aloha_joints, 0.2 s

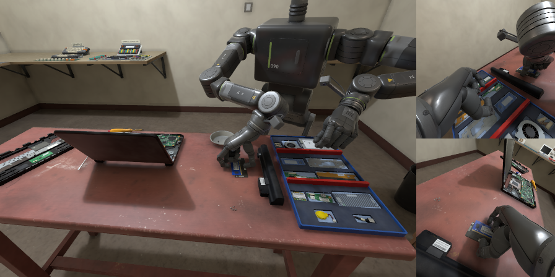R joints 78 -1 -82 74 29 -103 129, 580 42 -3, 21 16 -97, 56 -83 -1, 25, tips 16 19 106, 16 75 107, 6 44 75, -10 40 67, -22 39 60. L joints 80 79 -93 142 11 -53 105, 445 222 78, 34 -34 -88, -94 -17 -29, 17, tips 17 -25 106, 17 -69 108, 7 -44 74, -10 -41 66, -21 -39 60. Torso joints 176. Base. Camera 987 236 399, -67 -50 -54, -59 81 -2
[1.402, 1.384, -1.630, 2.471, 0.196, -0.922, 1.841, 0.17, 0.017, -0.025, 0.106, 0.017, -0.069, 0.108, 0.007, -0.044, 0.074, -0.010, -0.041, 0.066, -0.021, -0.039, 0.060, 1.353, -0.020, -1.430, 1.290, 0.503, -1.803, 2.251, 0.26, 0.016, 0.019, 0.106, 0.016, 0.075, 0.107, 0.006, 0.044, 0.075, -0.010, 0.040, 0.067, -0.022, 0.039, 0.060, 0.176, 0.000, 0.000, 0.000]

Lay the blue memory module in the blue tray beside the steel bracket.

[1.402, 1.384, -1.630, 2.471, 0.196, -0.922, 1.841, 0.18, 0.018, -0.025, 0.107, 0.017, -0.068, 0.108, 0.007, -0.044, 0.074, -0.010, -0.041, 0.066, -0.021, -0.039, 0.060, 1.353, -0.021, -1.430, 1.290, 0.503, -1.803, 2.252, 0.19, 0.017, 0.023, 0.106, 0.017, 0.070, 0.107, 0.006, 0.044, 0.074, -0.010, 0.040, 0.066, -0.021, 0.039, 0.060, 0.176, 0.000, 0.000, 0.000]
